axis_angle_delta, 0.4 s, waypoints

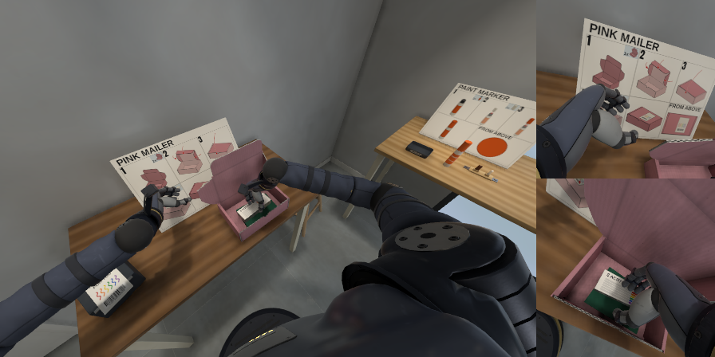R 481 -180 77, -22 7 -97, 96 20 -21, 45, tips 15 17 124, 21 77 125, 4 77 125, -13 77 121, -27 79 110. L 588 42 153, 36 -70 -62, -89 -46 0, 44, tips 15 -17 124, 21 -76 125, 4 -77 125, -13 -78 122, -27 -80 109. Base. Camera 120 -38 647, 59 -32 -74, -48 -88 0

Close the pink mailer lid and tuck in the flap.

right position: 0.0 0.1 -2.1; rotation: 0.20 -0.98 -0.02 0.2; gripper: 4.5; thumb: 0.0 0.0 0.0; index: 0.0 0.0 0.0; middle: 0.0 -0.1 0.0; ring: 0.0 0.0 0.0; little: 0.0 0.0 0.0
left position: 0.3 -3.3 -0.6; thumb: 0.0 0.0 0.0; index: 0.0 0.0 0.0; middle: 0.0 0.1 0.0; ring: 0.0 0.1 0.0; little: 0.0 0.0 0.0
base: 0.0 0.0 0.0
